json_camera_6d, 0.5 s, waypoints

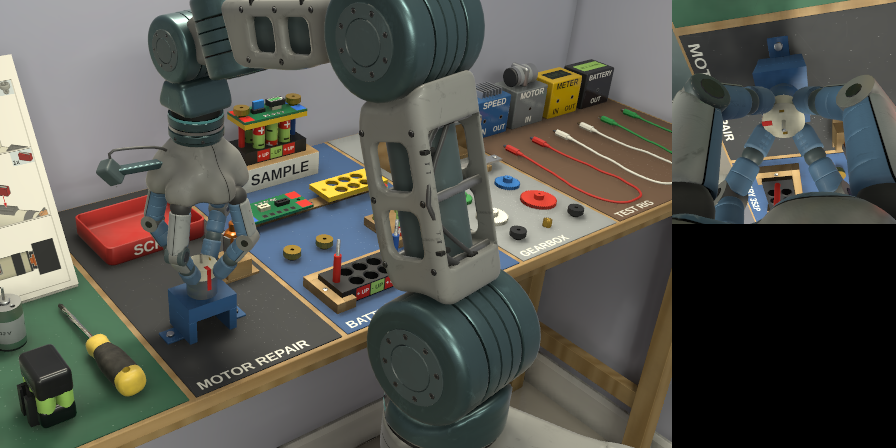R -158 43 1012, -5 87 49, 28 -46 84, 29, tips 0 -24 156, 24 0 157, 0 24 157, -25 0 157. Base. Camera 639, 5 -87 -49
{"arm": {"position": [-0.158, 0.043, 1.012], "rotation": [-0.959, -0.181, 0.219, 0.279, -0.463, 0.841], "gripper": 0.029, "thumb": [0.000, -0.024, 0.156], "index": [0.024, 0.000, 0.157], "middle": [0.000, 0.024, 0.157], "ring": [-0.025, 0.000, 0.157]}, "base": [0.000, 0.000, 0.000]}

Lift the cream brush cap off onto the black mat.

{"arm": {"position": [-0.157, 0.014, 0.996], "rotation": [-0.959, -0.182, 0.219, 0.280, -0.461, 0.842], "gripper": 0.015, "thumb": [0.000, -0.002, 0.145], "index": [-0.011, 0.000, 0.135], "middle": [0.000, -0.012, 0.134], "ring": [0.011, 0.000, 0.134]}, "base": [0.000, 0.000, 0.000]}
